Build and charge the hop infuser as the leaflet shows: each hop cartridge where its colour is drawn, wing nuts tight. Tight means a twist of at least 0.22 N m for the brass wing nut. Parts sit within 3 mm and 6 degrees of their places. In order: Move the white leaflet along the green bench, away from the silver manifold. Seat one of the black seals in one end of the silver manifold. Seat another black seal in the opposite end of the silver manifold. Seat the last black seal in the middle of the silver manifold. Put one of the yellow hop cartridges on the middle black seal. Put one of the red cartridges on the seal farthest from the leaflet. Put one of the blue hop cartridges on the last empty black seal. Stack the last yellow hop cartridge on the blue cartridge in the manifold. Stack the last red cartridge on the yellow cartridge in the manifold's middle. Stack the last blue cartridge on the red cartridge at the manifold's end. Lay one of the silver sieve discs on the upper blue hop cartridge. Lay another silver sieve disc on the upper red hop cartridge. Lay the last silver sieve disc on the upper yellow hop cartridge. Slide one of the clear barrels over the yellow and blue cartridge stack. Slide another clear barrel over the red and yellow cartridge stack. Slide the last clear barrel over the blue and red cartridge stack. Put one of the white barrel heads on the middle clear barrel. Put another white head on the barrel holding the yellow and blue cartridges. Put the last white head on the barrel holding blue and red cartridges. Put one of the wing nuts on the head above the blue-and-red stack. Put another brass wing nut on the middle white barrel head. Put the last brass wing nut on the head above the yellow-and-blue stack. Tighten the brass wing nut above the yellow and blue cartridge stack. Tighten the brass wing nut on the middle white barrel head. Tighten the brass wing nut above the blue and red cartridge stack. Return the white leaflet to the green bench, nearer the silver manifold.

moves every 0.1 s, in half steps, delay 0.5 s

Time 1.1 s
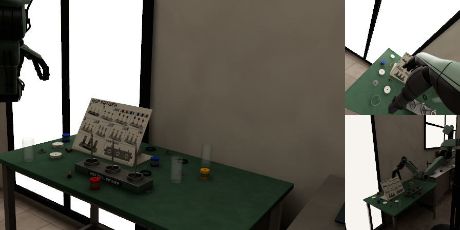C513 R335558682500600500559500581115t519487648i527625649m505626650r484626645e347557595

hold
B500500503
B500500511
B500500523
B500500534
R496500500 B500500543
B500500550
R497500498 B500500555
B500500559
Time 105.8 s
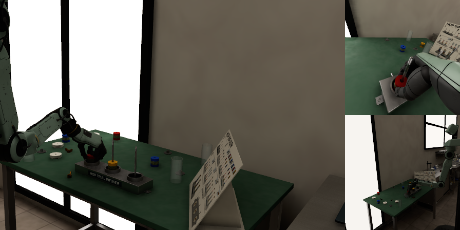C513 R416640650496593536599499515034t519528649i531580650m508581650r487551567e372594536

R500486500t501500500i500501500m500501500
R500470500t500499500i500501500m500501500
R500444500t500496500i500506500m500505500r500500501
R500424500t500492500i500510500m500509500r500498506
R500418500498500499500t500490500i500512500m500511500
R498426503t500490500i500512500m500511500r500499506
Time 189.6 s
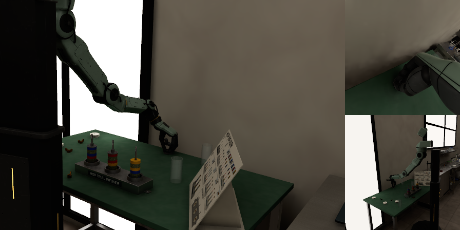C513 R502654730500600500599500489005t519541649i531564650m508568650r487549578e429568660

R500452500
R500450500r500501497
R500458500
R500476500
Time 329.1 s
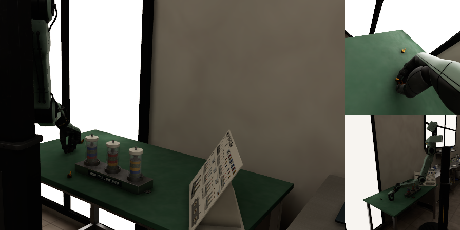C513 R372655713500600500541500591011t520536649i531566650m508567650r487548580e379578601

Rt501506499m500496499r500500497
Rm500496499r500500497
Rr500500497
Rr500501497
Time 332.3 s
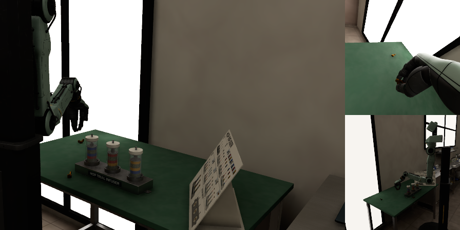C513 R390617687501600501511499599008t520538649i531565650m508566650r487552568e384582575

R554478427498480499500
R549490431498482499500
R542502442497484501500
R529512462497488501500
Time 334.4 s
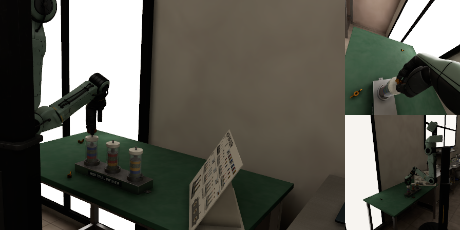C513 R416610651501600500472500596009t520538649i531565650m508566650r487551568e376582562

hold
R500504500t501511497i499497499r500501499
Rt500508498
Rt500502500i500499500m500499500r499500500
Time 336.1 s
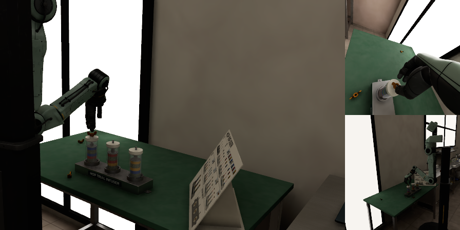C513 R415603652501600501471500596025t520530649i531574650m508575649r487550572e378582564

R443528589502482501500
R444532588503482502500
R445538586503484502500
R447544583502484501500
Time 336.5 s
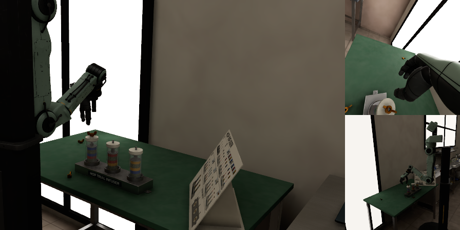C513 R403602670501600499459501591044t520523649i531586650m508586650r487548579e387582577

R454552572502484501500
R462556559503486502500
R479546536503490502500
R493532515503494499500
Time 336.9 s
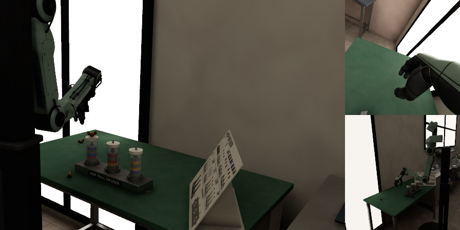C513 R392607687500600499448501586042t520526649i531586650m508587650r487548579e389581588

R499518502
hold
R500502500502500501500
hold
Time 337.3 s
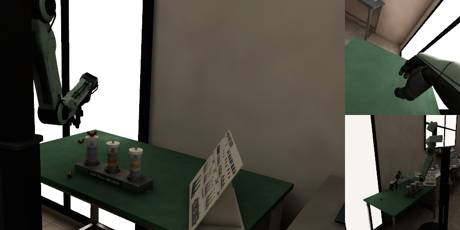C513 R382618703500600499438501579042t520526649i531586650m508587650r487548579e389578600

R500500500
B508500500
B521500500
B534500500
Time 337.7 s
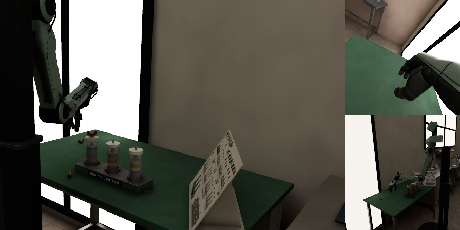C513 R381623705500600499436501577042t520526649i531586650m508587650r487548579e389577602

B543500499
B547500499
B546500499
B539500500
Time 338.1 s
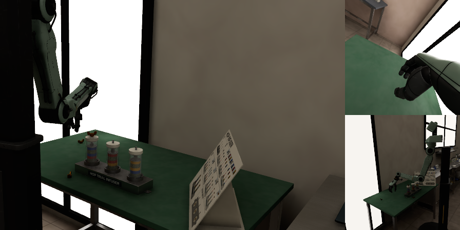C513 R381622706500600500436500577042t520526649i531586650m508587650r487548579e390578603

B528500500
B514500500
hold
hold
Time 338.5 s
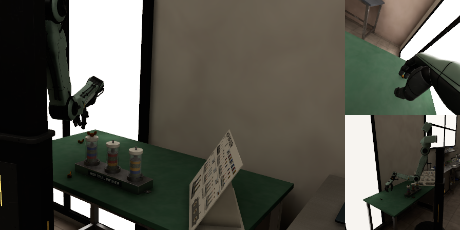C513 R386623724500600500436500577042t520526649i531586650m508587650r487548579e395578620

hold
hold
hold
R494506510500498500500
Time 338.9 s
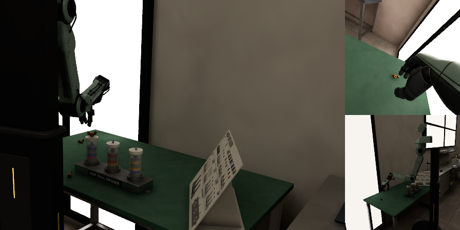C513 R390623736500600499436500577042t520526649i531586650m508587650r487548579e398577632

R485512516
R475524532500494500500
R466538545500490500500
R464552556500490500500
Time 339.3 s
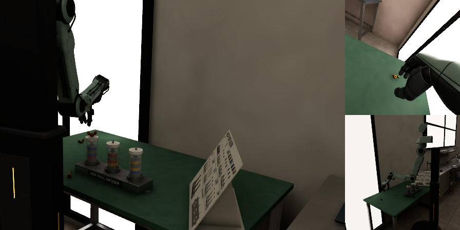C513 R390623736500600500436500577042t520526649i531586650m508587650r487548579e398578632

R463560557502490501500
R468562546503490499500
R477564533503492499500
R489552517502494501500
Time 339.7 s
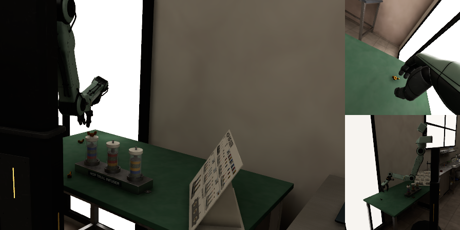C513 R386626739500600500434500575042t520526649i531586650m508587650r487548579e398576636

R497534505
R500518500
hold
hold
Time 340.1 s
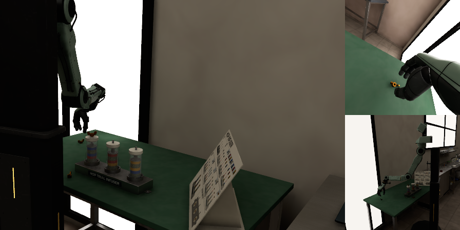C513 R379639751500600499428501570042t520526649i531586650m508587650r487548579e397570649

R500500500
hold
hold
hold
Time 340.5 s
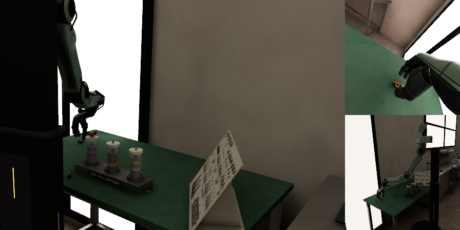C513 R377647753500600499426500568042t520526649i531586650m508587650r487548579e397567654

hold
R500510500t500504500i500497500m500497500
R502524501t500506500i500494500m500495500
R502530501t500506500
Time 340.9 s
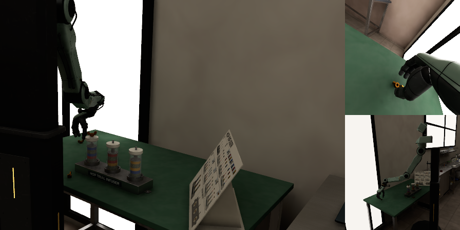C513 R377647753500600500427500568042t520526649i531586650m508587650r487548579e397568654

R501528503t500506500i500494500m500495500
R500520500t500505500i500494500m500495500
R500512500t500505500i500494500m500495500
Rt500505500i500494500m500495500
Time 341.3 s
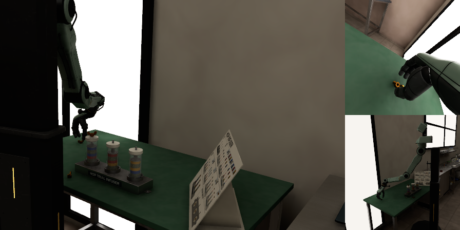C513 R377649753500600500426500568039t520528649i531585650m508586650r487548579e397567654

R500502500501500498500t499505500i500494500m500495500
Rt499506500i500494500m500495500
Rt499506500i500494500m500495500
Rt500507499i500494500m500495500
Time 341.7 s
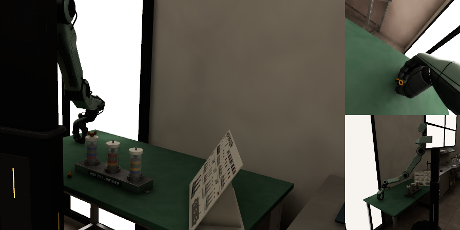C513 R377654754500600499427500568024t520535649i531577650m508579650r487548579e397565657

Rt500502499i500498499m500495500
Rt500505499i499497499m500499500
Rt501509497i499496498m500498498r500500499
Rt501513496i499494498m500497497r500500496
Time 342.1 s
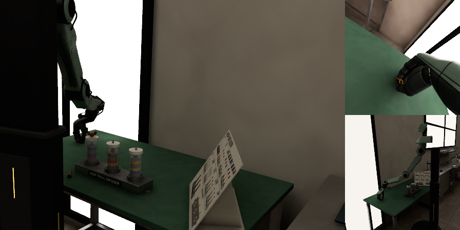C513 R378654754501600500427500568011t519540650i531569651m508572650r487548579e397565657

Rm500496498
Rt501511497r500500496
R500500500r500500497
R500492500r500500497
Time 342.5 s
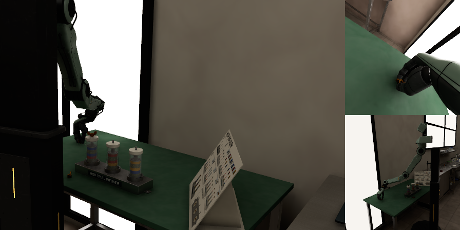C513 R377654754501600500427500568009t519540649i531568650m508570650r487548579e397565657

R500482500m500495498r500501497
R500464500
R499452497r500501497
R501452498
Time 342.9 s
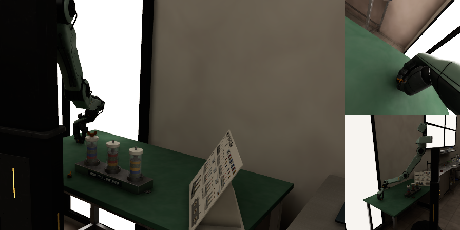C513 R377655754501600500427500568007t519543649i532567650m508571650r487548575e397565657

R500458500r500501497
R499476502
hold
R500500500t502510497r500502499
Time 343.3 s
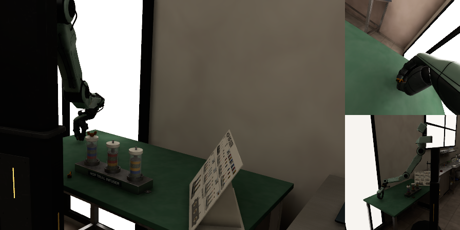C513 R377649754500600500427500568007t519543649i532567650m508571650r487549571e397567655

hold
R501498498
R503486499500502500500
R507472497500504500500
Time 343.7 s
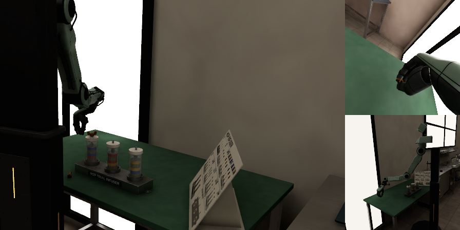C513 R377642754501600500427500568007t519543649i532567650m508571650r487550568e397569652

R521454490500506500500
R538436482500510500500
R553428472499512502500
R564428467499512502500
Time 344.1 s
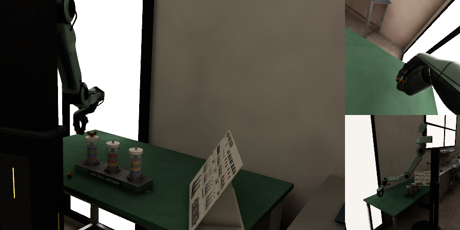C513 R378641753500600500427500568007t520543649i532567650m508571650r487552567e397568652

R565436468500512500500
R559446471498510499500
R543462478497508501500
R526478486
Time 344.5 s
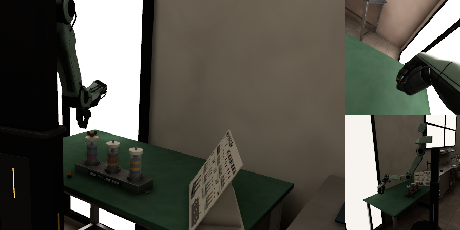C513 R383630751500600501431500572007t520543649i532567650m508571650r487552567e398571647

R513490494498502499500
hold
hold
hold
